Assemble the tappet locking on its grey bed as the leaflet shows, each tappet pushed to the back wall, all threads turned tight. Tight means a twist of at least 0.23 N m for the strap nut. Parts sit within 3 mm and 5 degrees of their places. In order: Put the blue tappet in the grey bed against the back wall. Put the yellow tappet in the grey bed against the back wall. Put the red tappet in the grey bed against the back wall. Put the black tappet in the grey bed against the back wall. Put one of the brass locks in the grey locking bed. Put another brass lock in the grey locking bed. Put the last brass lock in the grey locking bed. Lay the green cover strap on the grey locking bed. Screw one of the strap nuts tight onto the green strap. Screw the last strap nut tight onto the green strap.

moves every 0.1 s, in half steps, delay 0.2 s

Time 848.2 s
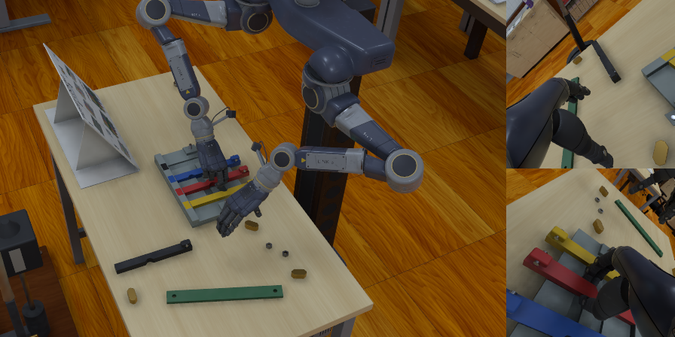C544 R484857606503600502545500411018t515528624i523562625m506562625r490542556l478542551e434749667 L501836546500600500589500546096t515512623i521394624m504394625r487393622l472396602e600773536

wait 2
Li501500500r500513502l500503502
Li502500500m501500500r500540494l502524507
Li502500500m502500500r502561468l506556494
Lr503550450l507560465
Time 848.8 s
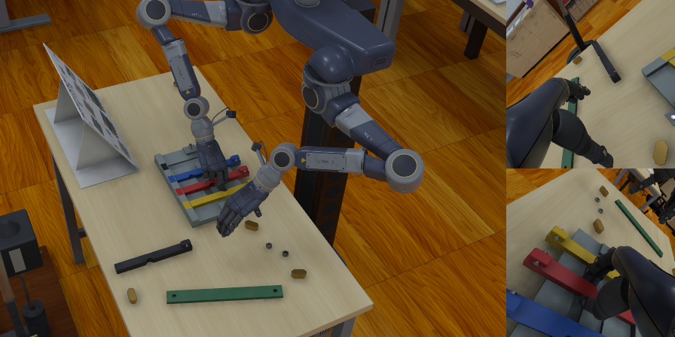C544 R484858606502600501545500411018t515528624i523561625m506562625r490542556l478542551e433749667 L501836546500600500589500546096t515512623i521394624m504394625r488396622l472396603e600773536

Lr502524457l504537454
Rt502525491i498488496m500489495r500501499l500500499 Lr501505479l501509465
hold
R500500502t502523492i498489496m500490496 Lt500499501i501503501m500502500r500499495l501499495
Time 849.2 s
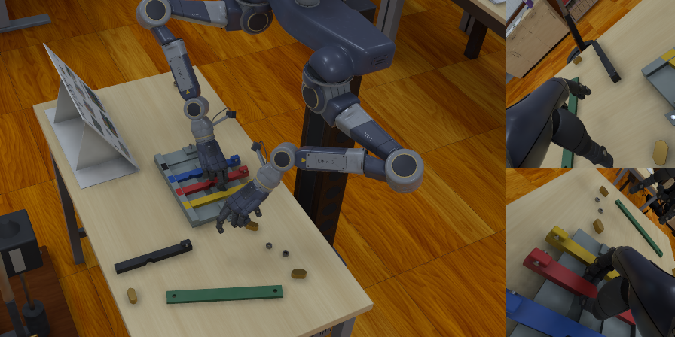C544 R484858606502600501545500411018t515528624i523561625m506562625r490542556l478542551e433749667 L501836546500600500589500546096t515512623i523394624m506394625r490460576l479462574e600773536

Rt501511497i499495498m500495498 L494500501500506500500t500490501i501513501m500510500r500499495
Rt500499500i500501500m500501500r500499501l500500501 L484502500500514500500t500487501i500515501m500512500
Rt500498500i500502500m500502500 L470504494500524500500t500486501i500511500m500512500
Rt500498500i500503500m500504501 L459506493500534500500i500510500m500512500
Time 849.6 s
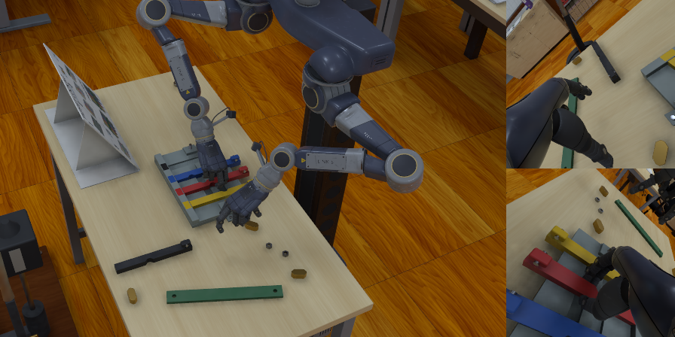C544 R484858606502600501545500411018t515528624i523562625m506562625r490543555l478542550e433750667 L500836546500600500590500545096t515510623i524400626m506397625r490460567l479461560e599773536

Rt500497500i500504500m500504501 L468504495500526500500i500511500m500512500
Rt500495500i501507500m500508501r500499502l500500501 L485500499500510502500t500497498i500511500m500512500
Rt500497500m500510500r500499504l501497503e496512511 Lt500490500i500511500m500512500
Rt500499500m500510500l501499503 Lt500488500i500505500m500511500
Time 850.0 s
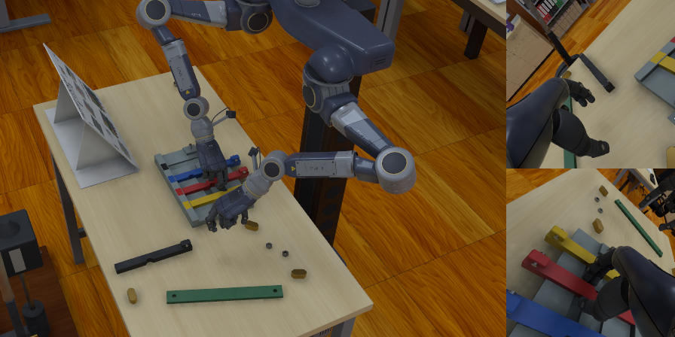C544 R484858606502600501545500411025t515524624i523565625m506564625r490542556l478542551e433749667 L493838545501600500597499526066t515496625i524416626m506414625r490460566l479461560e592766529

Ri500502500m500507501r500499506l501499506e496512511 Lt500489500i500506500m500505500
Rm500504501 Lt500490500m500504500
Rm500500501r500500504l500499504e495514515 Lt500495499i500506499m500504499r500500499
Rr500500502e494528526 Lt500501500i500501500m500501500r500499500
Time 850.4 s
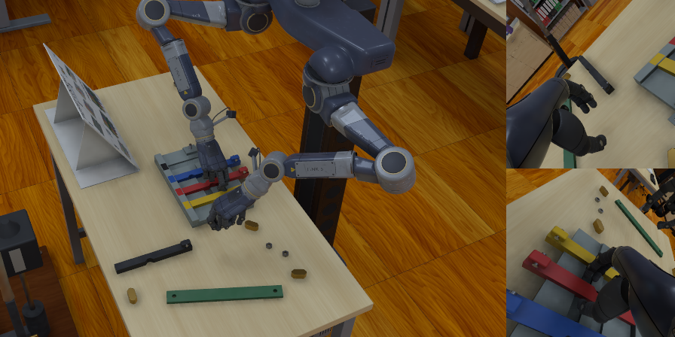C544 R484858606502600502545500411035t514521624i524571625m506574625r490541561l479540555e433752669 L493837545500600500597500525043t515484625i524426626m506427625r490460566l479461560e592767529

Rm500499501r500500502e494528528 Lt500497500i500501500m500501500r500499500
Re496530526 Lt501486498i499506499m500506499r500500498l500499498
Re495536534 Lt500499500i500499500m501500500r500501500l500499500
Rm501499500e498550544 Lt499502500l500500501
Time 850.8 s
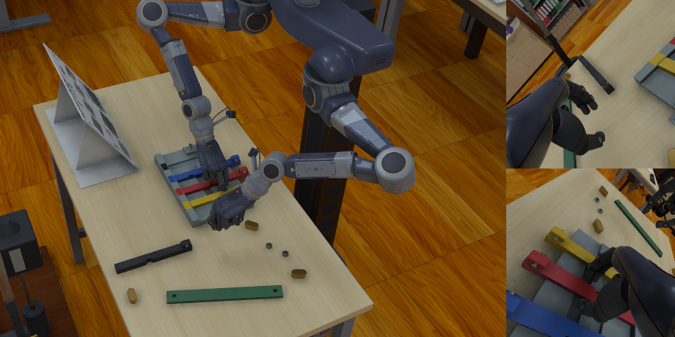C544 R484858606503600501545500411035t514522624i524571625m506574625r490540565l478539559e431757674 L493837545500600500597500525036t515480624i524430625m506429625r490459566l479461560e592767529

Rm501498500e502558545 Lm500496501r500500501
Re507564548
R501502504e513570548
Re519572547
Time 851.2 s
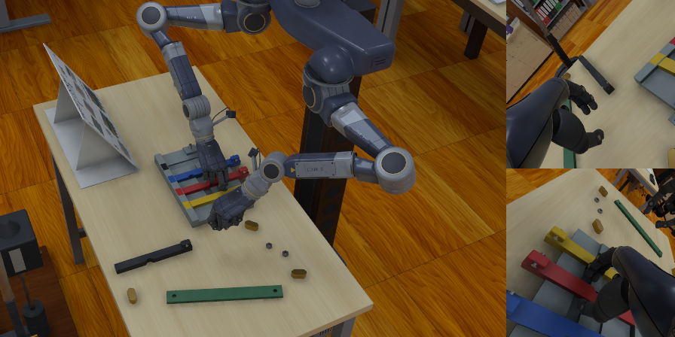C544 R484858606503600501545500411035t514522624i524571625m507573625r490540566l478539559e431767683 L493838545500600500597500525033t515477624i524429625m507429625r490460566l479461560e592767529

Re527576545
Rm499499500e534578542
Re541578536
R500502502500500502500m499499501e546578531
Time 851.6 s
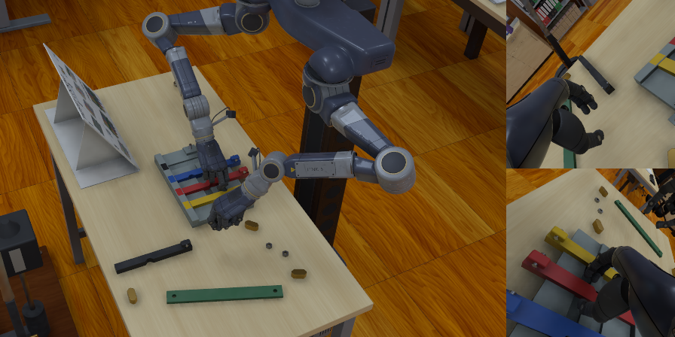C544 R484858606503600501545500411034t514522624i524571625m507572625r490540566l478539559e435783694 L493837545500600500597500525034t515478624i524429625m506429625r490460566l479461560e592767529

Re551576527
Re556572522
R498502502e563570515
Re568568509
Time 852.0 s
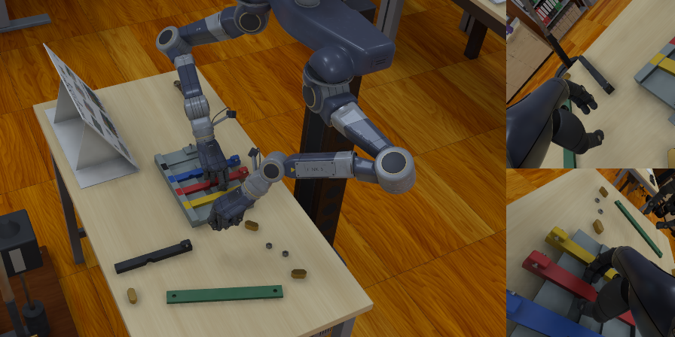C544 R484858606502600501546500411034t514522624i524571625m506571625r490540566l478539559e445801702 L493837545500600500597500525034t515478624i524429625m506429625r490460566l479461560e592767529

R498500502e562558504 L494500501500508500500
R497490503m501501500e541534499 L471506498500526498500
R495478505e516512498 L449510493500542498500
R490470508 L442508490500546500500
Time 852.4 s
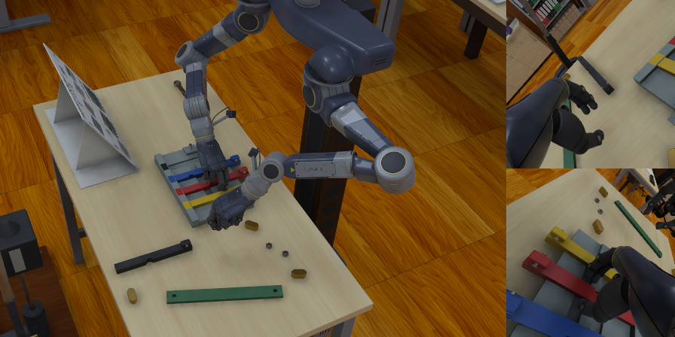C544 R484857606503600501546500411034t514522624i524571625m506571626r490540566l478539559e459815704 L492838545500600500597500523034t515478624i524429625m506429625r490460566l479461560e591766529

R484464512500504500500 L444506488500544502500e417448476
R468460524498508502500 L444506490498544502500e441502485
R455458535498510502500 L447506491498544502500
R440462544500510500500 L445506494500548502500
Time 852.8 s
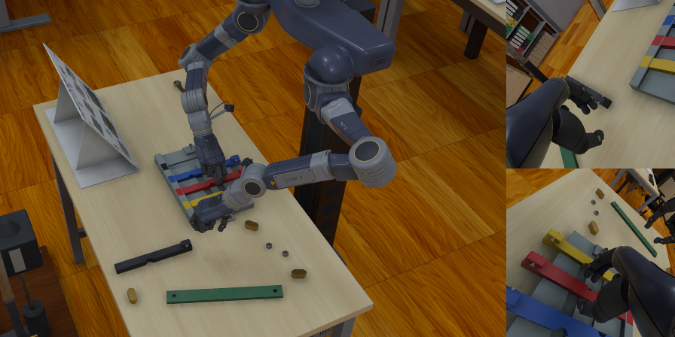C544 R481851608502600501545500410034t514522624i524571625m507571626r490540566l478539559e461816705 L480840542501600500600499490034t515478624i524429625m506429625r490460566l479461560e573752521

R427470551500512500500 L441508493500550500500
R420478555500514500500 L439510491500550500500e428562500
R416484556500516502500 L439510491500550500500e417546504
R417486558500516502500 L441510491500552500500e406534509
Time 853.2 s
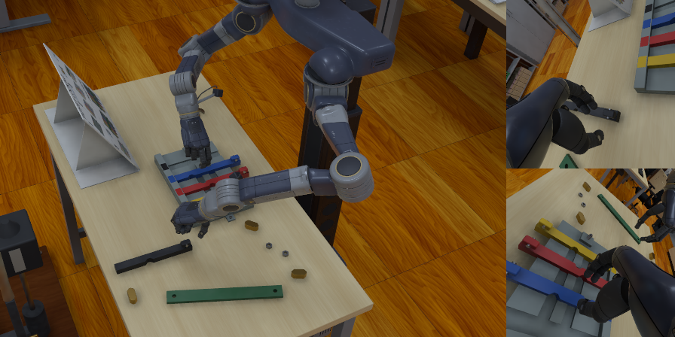C544 R468843617501600500537500407034t514522624i524571625m507571626r490540566l478539559e460812714 L467842539501600500590499456034t515478624i524429625m506429625r490460566l479461560e562766519

R419486557500514500500 L440510489500552502500
R420484555500514500500 L442512490498546502500
R420484555502516502500 L449516491498542500500
R426486552502516502500e497478523 L461520492500534500500
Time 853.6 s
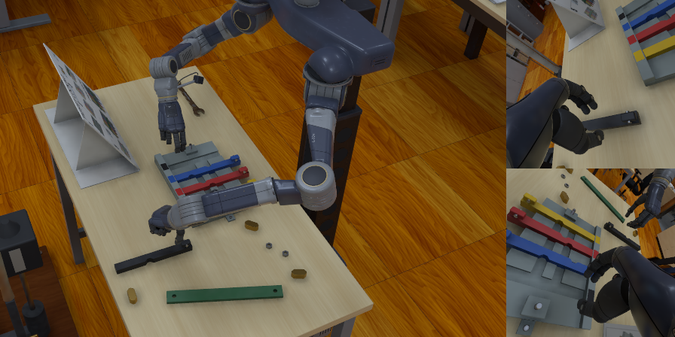C544 R449840629501600500526500403034t514522624i524571625m507571626r490540566l478539559e463808724 L453844537501600501566500425034t515478624i524429625m506429625r490460566l479461560e542775521

R433488548500512500500e496478519 L476522495500522500500
R447490537500510500500 L489514498498510500500
R465492526500508500500
R483494514 L504500499
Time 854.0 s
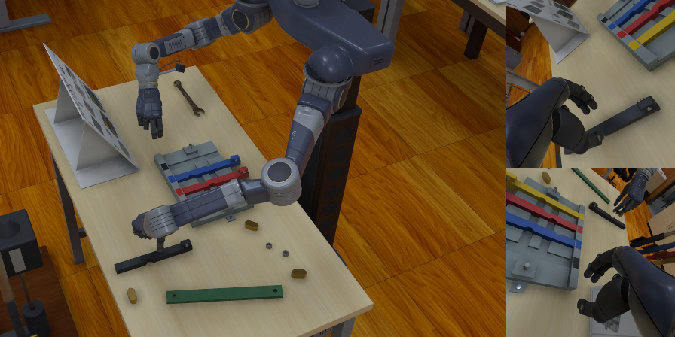C544 R432837640501600500515500401034t514522624i524571625m507571626r490540566l478539559e464804729 L444849535501600501545501411034t515478624i524429625m506429625r490460566l479461560e524778528

R495496505
hold
R502500500
hold
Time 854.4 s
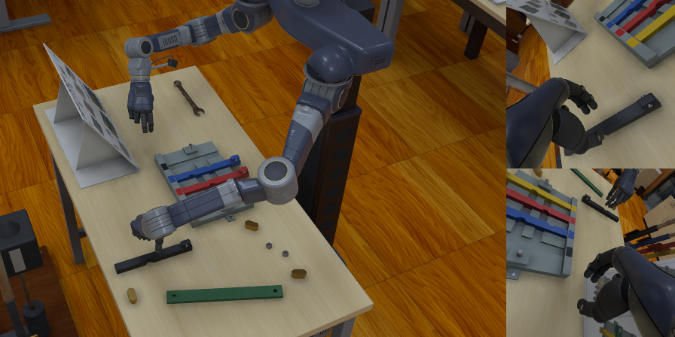C544 R427836644501600500511500401034t514522624i524571625m507571626r490540566l478539559e464803730 L444850535501600500544500410034t515478624i524429625m506429625r490460566l479461560e523778528

hold
L502498500
R504500499
L502498500
hold
